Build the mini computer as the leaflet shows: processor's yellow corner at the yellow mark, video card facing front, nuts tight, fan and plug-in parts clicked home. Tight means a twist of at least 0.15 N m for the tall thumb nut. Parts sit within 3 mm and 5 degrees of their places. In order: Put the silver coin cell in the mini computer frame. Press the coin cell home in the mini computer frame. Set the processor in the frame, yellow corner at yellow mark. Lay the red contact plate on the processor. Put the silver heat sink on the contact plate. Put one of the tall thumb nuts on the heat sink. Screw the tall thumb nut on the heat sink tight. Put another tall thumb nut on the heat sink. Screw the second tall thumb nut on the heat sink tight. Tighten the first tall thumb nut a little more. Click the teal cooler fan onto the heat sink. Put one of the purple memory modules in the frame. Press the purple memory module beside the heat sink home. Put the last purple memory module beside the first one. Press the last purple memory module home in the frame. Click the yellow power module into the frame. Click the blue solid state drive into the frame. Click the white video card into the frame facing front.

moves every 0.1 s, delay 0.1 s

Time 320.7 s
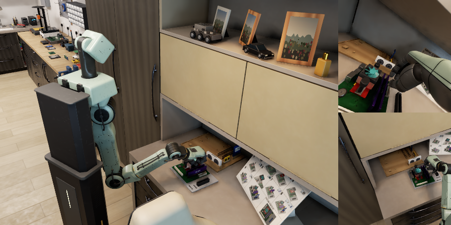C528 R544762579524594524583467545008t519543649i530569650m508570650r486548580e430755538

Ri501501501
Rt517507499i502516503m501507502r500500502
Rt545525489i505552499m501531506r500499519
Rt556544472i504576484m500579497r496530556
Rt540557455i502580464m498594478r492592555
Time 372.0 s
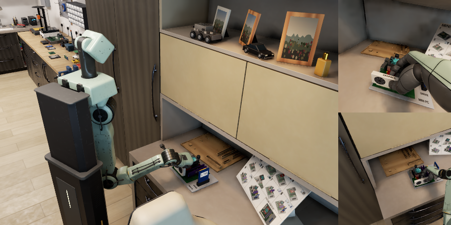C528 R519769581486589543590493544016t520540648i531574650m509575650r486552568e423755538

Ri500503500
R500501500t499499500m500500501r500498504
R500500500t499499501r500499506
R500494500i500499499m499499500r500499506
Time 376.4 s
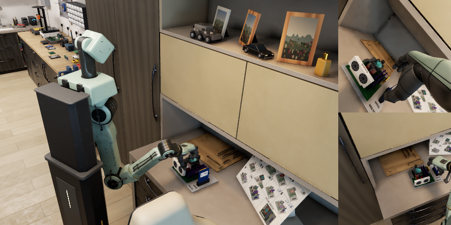C528 R530749565532594513557470576081t520506649i531606651m508606650r486548580e430755537

hold
hold
hold
hold
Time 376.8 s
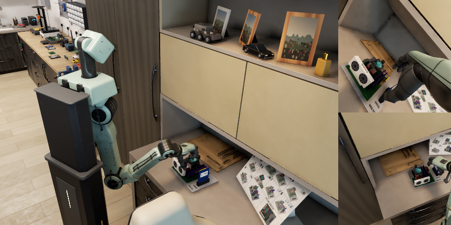C528 R530749565532594513557470576081t520506649i531606651m508606650r486548580e430755537

done
